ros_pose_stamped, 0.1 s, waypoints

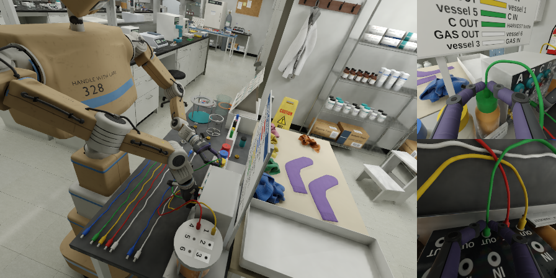R 510 -51 51, 23 26 -94, -4 96 26, 2, tips 0 -9 146, 0 10 147. L 551 107 159, 88 -46 -15, -47 -89 0, 2, tips 0 9 146, 0 -9 147. Base. Camera 625 -572 752, -16 81 -57, 94 30 16
right_pose: {position: {x: 0.5101, y: -0.0506, z: 0.0505}, orientation: {x: -0.002, y: 0.984, z: 0.133, w: 0.116}}
right_gripper: {position: 0.0019}
right_thumb: {thumb_x: 0.0000, thumb_y: -0.0087, thumb_z: 0.1462}
right_index: {index_x: 0.0000, index_y: 0.0098, index_z: 0.1466}
left_pose: {position: {x: 0.5511, y: 0.1073, z: 0.1590}, orientation: {x: 0.735, y: -0.180, z: 0.634, w: 0.158}}
left_gripper: {position: 0.0015}
left_thumb: {thumb_x: 0.0000, thumb_y: 0.0090, thumb_z: 0.1462}
left_index: {index_x: 0.0000, index_y: -0.0092, index_z: 0.1468}
base: {forward: 0.0000, left: 0.0000, turn_left: 0.000}

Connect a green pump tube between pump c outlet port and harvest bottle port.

right_pose: {position: {x: 0.5208, y: -0.0526, z: 0.0540}, orientation: {x: 0.001, y: 0.983, z: 0.132, w: 0.127}}
right_gripper: {position: 0.0000}
right_thumb: {thumb_x: 0.0000, thumb_y: -0.0012, thumb_z: 0.1427}
right_index: {index_x: 0.0000, index_y: -0.0017, index_z: 0.1421}
left_pose: {position: {x: 0.5494, y: 0.1081, z: 0.1464}, orientation: {x: 0.745, y: -0.184, z: 0.622, w: 0.154}}
left_gripper: {position: 0.0006}
left_thumb: {thumb_x: 0.0000, thumb_y: 0.0021, thumb_z: 0.1433}
left_index: {index_x: 0.0000, index_y: 0.0018, index_z: 0.1423}
base: {forward: 0.0001, left: -0.0003, turn_left: 0.000}
